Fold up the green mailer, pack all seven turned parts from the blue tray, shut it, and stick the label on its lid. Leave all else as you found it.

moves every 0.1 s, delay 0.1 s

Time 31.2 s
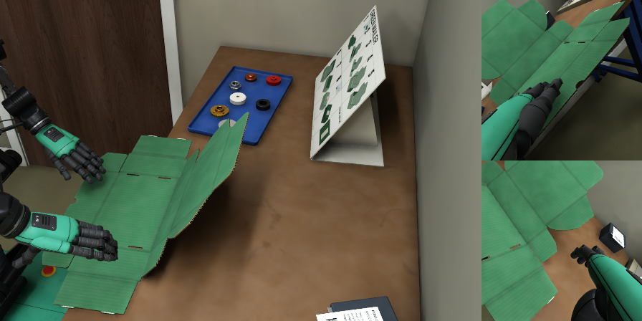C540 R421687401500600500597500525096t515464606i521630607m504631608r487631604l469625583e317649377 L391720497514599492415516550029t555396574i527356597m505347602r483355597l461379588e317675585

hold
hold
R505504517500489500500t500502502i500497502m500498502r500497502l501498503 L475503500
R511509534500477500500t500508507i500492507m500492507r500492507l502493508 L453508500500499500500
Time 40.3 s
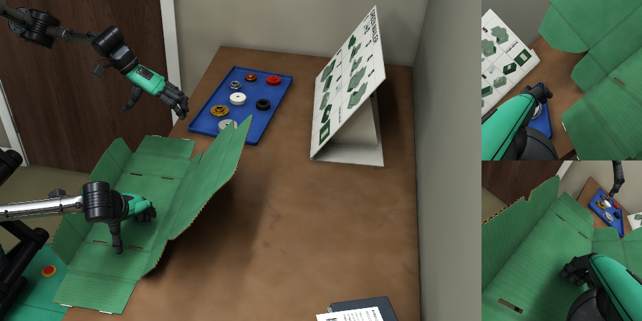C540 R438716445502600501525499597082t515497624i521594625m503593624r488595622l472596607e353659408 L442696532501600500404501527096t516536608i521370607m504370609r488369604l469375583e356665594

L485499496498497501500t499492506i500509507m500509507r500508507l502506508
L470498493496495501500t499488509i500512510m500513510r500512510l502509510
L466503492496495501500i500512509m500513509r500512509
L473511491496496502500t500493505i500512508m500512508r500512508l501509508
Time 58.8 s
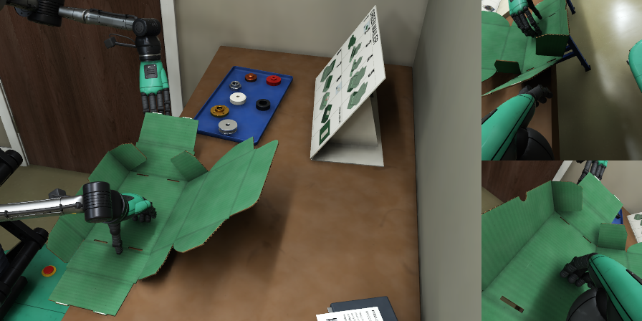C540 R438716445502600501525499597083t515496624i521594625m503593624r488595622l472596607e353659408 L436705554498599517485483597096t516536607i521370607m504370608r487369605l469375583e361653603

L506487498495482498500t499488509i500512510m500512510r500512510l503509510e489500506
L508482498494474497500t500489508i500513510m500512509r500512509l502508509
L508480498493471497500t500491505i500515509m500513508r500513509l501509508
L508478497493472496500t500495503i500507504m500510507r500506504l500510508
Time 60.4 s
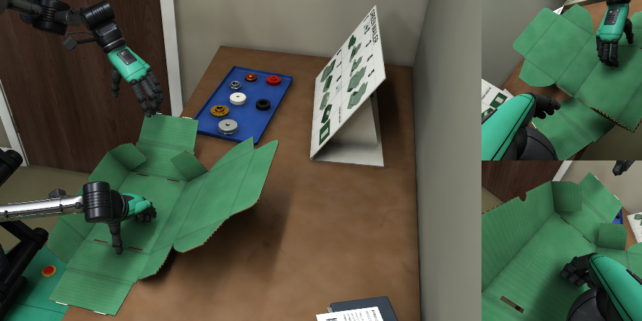C540 R438716445502600501525499597083t515496624i521594625m503593624r488595622l472596607e353659408 L430679514497600502421496561096t515515622i521391623m504391624r487390620l472393600e369660591

L483517449501499501500
L483522452501500501500
L483526454501500501500
L484529461
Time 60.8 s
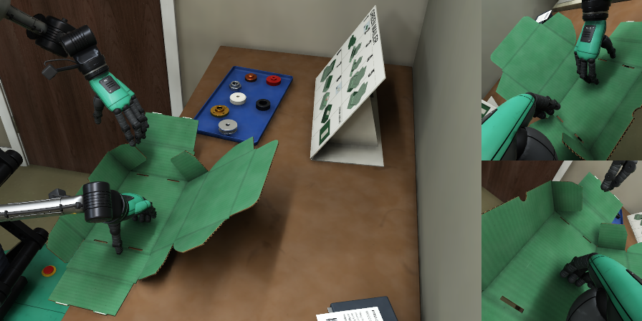C540 R438716445502600501525499597083t515496624i521594625m503593624r488595622l472596607e353659408 L423686493496600504420494560096t515515622i521391623m504391624r487390620l472393600e372667577

L487531470
L493532480499500500500
L498533489498500499500
L502534496
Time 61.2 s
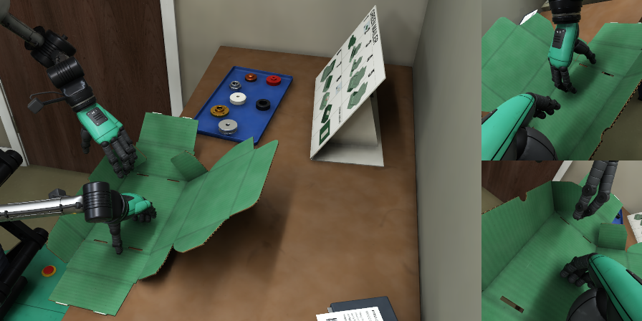C540 R438716445502600501525499597083t515496624i521594625m503594624r488595622l472596607e353659408 L419699482495600504420494560096t515515622i521391623m504390624r487390620l472393600e369672571

L504533499
L510524497501500501500
L518514495503500503500
L525505493504500506500
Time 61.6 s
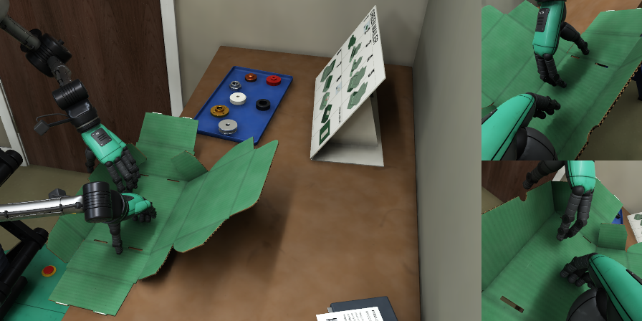C540 R438716445502600501525499597083t515496624i521594625m503593624r488595622l472596607e353659408 L421710481495600504420493560096t515515621i521391623m504390624r487390620l472393600e369673569

L527503493505500507500
L522506494504500505500t499497501
L513510497502500503500t499497501
L504512499t499497501
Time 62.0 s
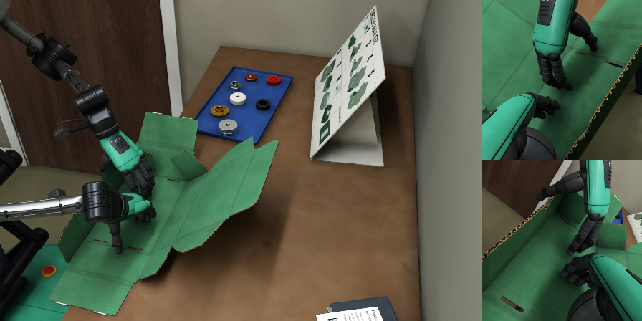C540 R438716445502600501525499597083t515496624i521594625m503593624r488595622l472596607e353659408 L429712479487599510421483559096t516517621i521391623m504390624r487390620l472393600e375671561

L498514501t499497501
L496515502t499496501
hold
Lt499496501
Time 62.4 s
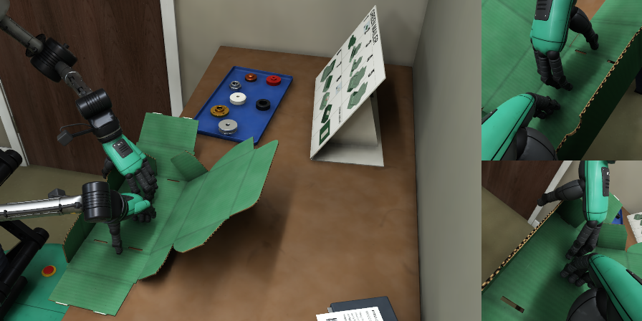C540 R438716445502600501525499597083t515496624i520594625m502594624r488595622l472596607e353659408 L429713478489599509421486559096t515515621i521391623m503389623r487390620l472393600e373672562

Lm501502502
hold
R498499498t500498500i501504499m502505500r500505499l500504498
R498481498t501485496i501516494m501518495r500516495l499515491 Lt500499500
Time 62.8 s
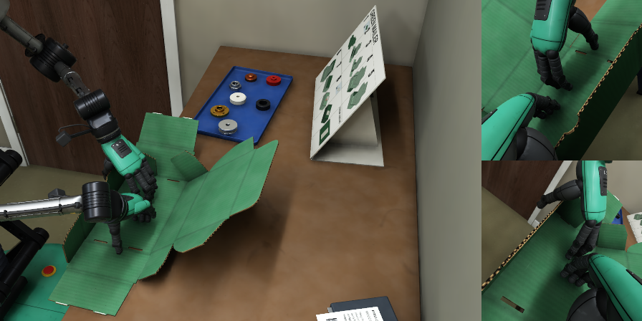C540 R437716445502600501525499597083t514496624i520594625m502594624r488595622l472596607e353659407 L429714478490599508421487559096t515513622i521391623m503390623r487390620l472393600e373672562

R500465497500501502500t499474489i500526488m501528489r500528488l498522484 Lt500501500m501502502
R500459495500504501500t501473485i500526487m500528487r500528486l498521483
R496466490500510502500t500483488i500519489
R493474484500516503500t501493493m500508495r500508494l499507492e485494478 Lm501502502
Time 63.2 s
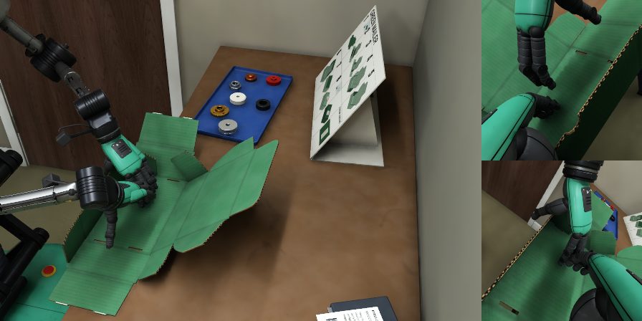C540 R436703444500600500529500596096t515469612i521623612m504625613r487625609l470620589e351657402 L429714478490599508421487559096t515515621i521391623m504390623r487390620l472393600e373672562

R490482478501522505500t500498497
R488488474501526505500i500501499
R486492471501529505500 Lm502502502
R486493470501530505500
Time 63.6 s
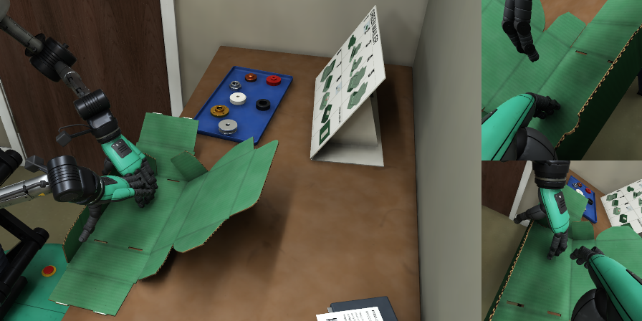C540 R431695435495600502558501581096t515465607i521629608m504629610r487630605l470623586e340656392 L430714478490599508421487559096t515516621i521391623m504390623r487390620l472393600e373672562

R486493470502530505500
R486493470502530505500
R486492470501530506500 Lt500498501
R486492470501529506500
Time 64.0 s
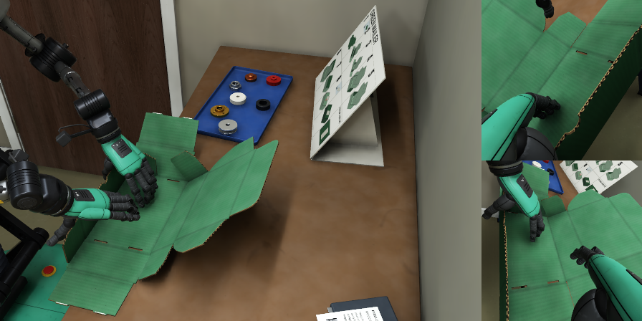C540 R424692423491599508587504550096t515465607i521629608m504629610r487630605l470623586e328654383 L430713478490599508421487559096t515516621i521391623m504390624r487390620l472393600e373672562

R490495478501522504500 Lt500497501
R496499489500511502500
hold
hold
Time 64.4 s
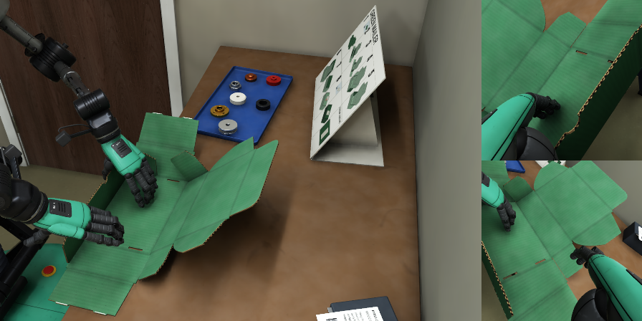C540 R420689416489599511596508526096t515465607i521629608m504629610r487630605l470623586e323652381 L429713478490599508420487559096t515515621i521391623m504390624r487390620l472393600e373672563

hold
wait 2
R503502499
hold
hold
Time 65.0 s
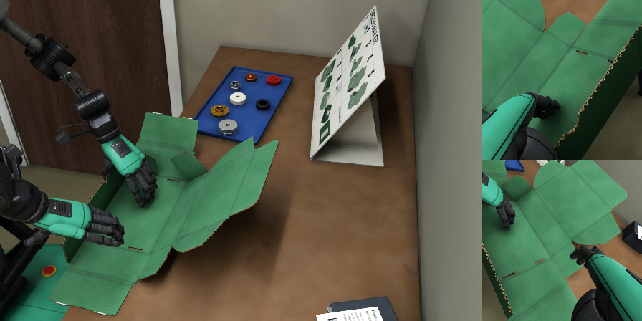C540 R421690416489599511596508527096t515465607i521629608m504629610r487630605l470623586e324652381 L430713478490599508420487559096t515515621i521391623m504390624r487390620l472393600e373672563

hold
R520510487502510503500
R539520475504521506500 Lt499498500
R547528472505526507500 Lm501503501
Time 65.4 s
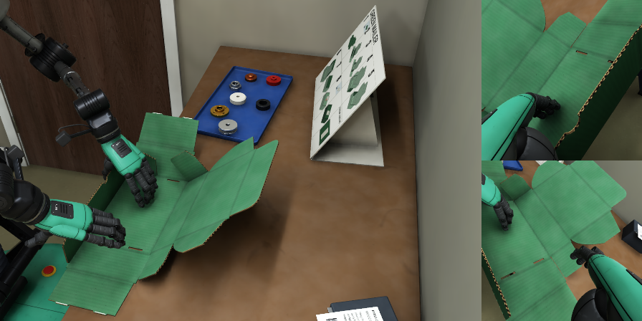C540 R425692412487598514598510518096t515465607i521629608m504629610r487630605l470623586e329654384 L429713478490599508420487559096t515515622i521391623m504390624r487390620l472393600e373672562

R544531477503524507500
R535535491502519508500
R526536506501513508500
R518526520501510508500 Lt499500500
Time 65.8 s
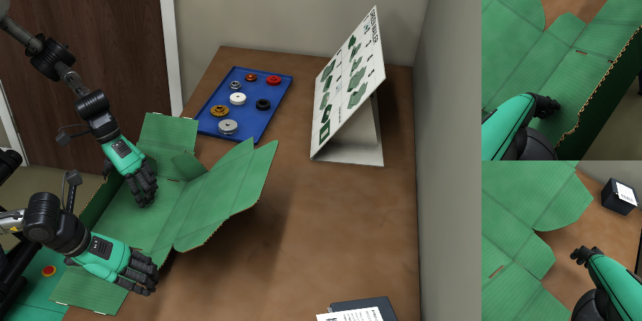C540 R441705406481595524597522489096t515465607i521629608m504629610r487630605l470623586e343656394 L430714478490599508420487559096t515514621i521391623m504390623r487390620l472393600e373672562

R513510528501509507500 Lt499501500
R510499531501508506500 Lm501503502
R505497530501508505500
R496496526501507504500
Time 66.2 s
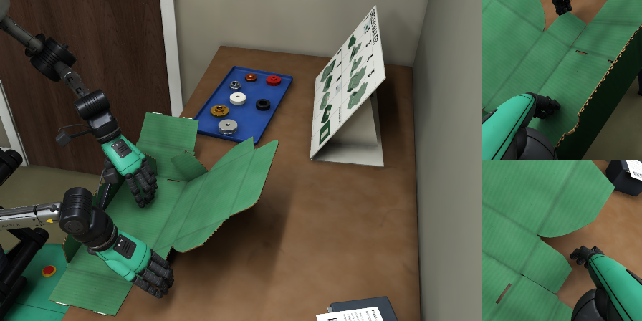C540 R445708417475593529592531478096t515465607i521629608m504629610r487630605l470623586e350657401 L430714478490599508421487559096t515515621i521391623m504390623r487390620l472393600e373672562

R486497521501505504500 Lt499500500
R480497516501505503500e486506491
R477498515501506503500
R475499515500506502500i500496503 Lt499500500m502503503
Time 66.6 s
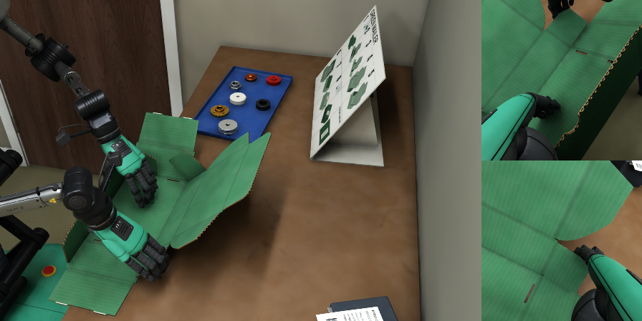C540 R439706426475591532589535470096t515465607i521632606m504629610r487630605l470623586e346659399 L430714478490599508421487559096t515515621i521391623m504390623r487390620l472393600e373672562

R475500514500507501500
R476502513500509500500i500497502
R478504512500509499500 L498511502t499500500
R483508510499509498500
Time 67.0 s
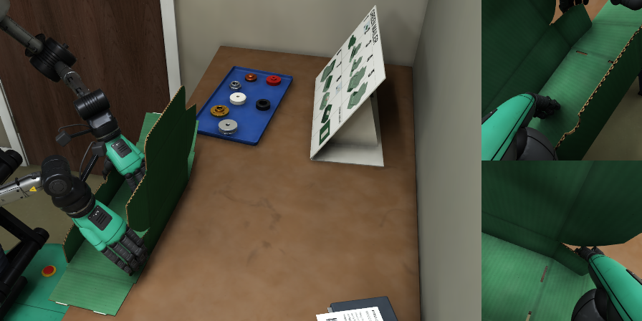C540 R429705432479592534585534460096t515465607i521629608m504629610r487630605l470623586e337663396 L430713478491599508420488559096t515515621i521391623m504391624r487390620l472393600e373672563

R488512507498508498500
R495516505498505498500 Lt499500500m501502501
R501518502499503498500
R504518501499501499500
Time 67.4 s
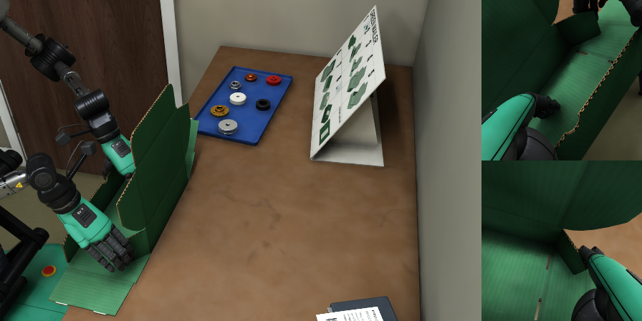C540 R425710434486593534582530451096t515464606i521628608m504629610r487630605l470623586e333665396 L430713478491599508420488559096t515516621i521391623m504390624r487390620l472393600e373672563

R503521501i501499501
R501525502
R500527503498501499500 Lm502504502
R500526502t500502502i501500500 Lt500499501
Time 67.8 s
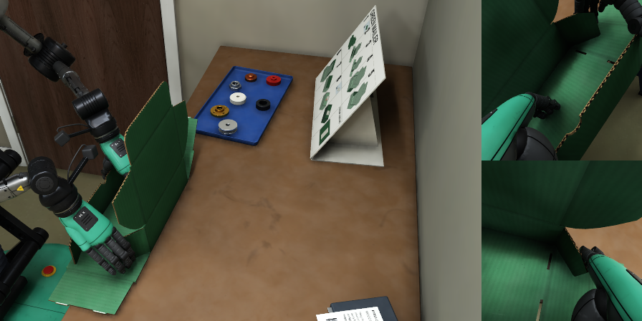C540 R425711434486593535582531452096t515463606i521627609m504629609r487630605l470623586e334666397 L429713479491599508420488559096t515516621i521391623m503389623r487390620l472393600e373672563

Ri500501500 Lm502506503
R505504499500500501500t500503502 L505503499500500501500t500498501m503506503
Lt500496501m503507503
Ri500500499
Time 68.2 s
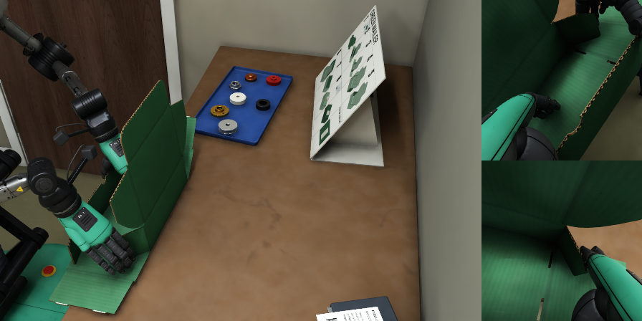C540 R425710434484592537581534453096t515464607i521629609m504630609r487630605l470623586e334666397 L429713479493600507420490559096t515517621i521391623m505392625r487390620l472393600e372673563

Rt500503502 Lm500502500
hold
Lm499501500
Rt500504503 Lm499501500
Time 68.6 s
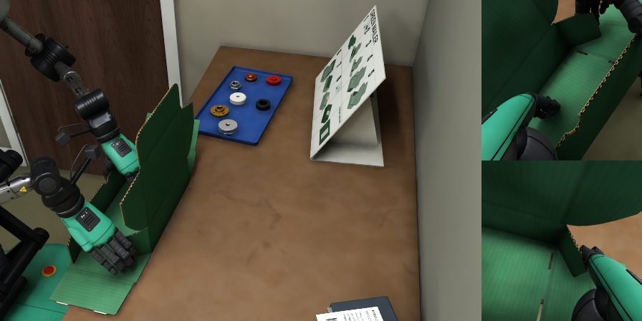C540 R426710435485592536581533452096t515464606i521629607m504629609r487630605l470623586e334666397 L430713478492599507420489559096t515514622i521391623m506393625r487390620l472393600e373672563

Ri500499501
R501506500499500500500 Lt499500500m499500500
R501506500499500501500 Lt499500499m498500499
R501507500500500502500 Lm498499499
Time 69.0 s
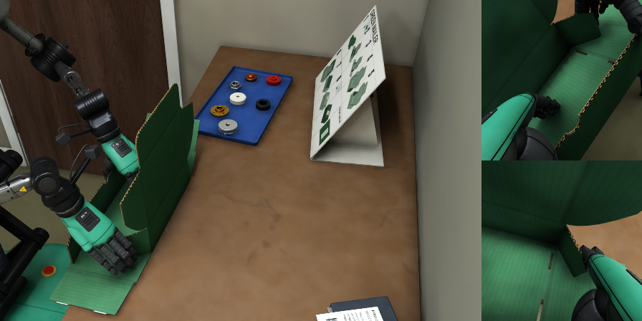C540 R426710434484592536581533452096t515464606i521629608m504629609r487630605l470623586e335666397 L430713478492599507420489559096t515514622i521391623m505392624r487390620l472393600e373672563

R500507500500500503500
R500507500500500503500 Lt500501500
R500507501500500503500t500505504 Lm499499500
R499507501500500502500 Lt501500500i500504501m500499500r500505502l500504503
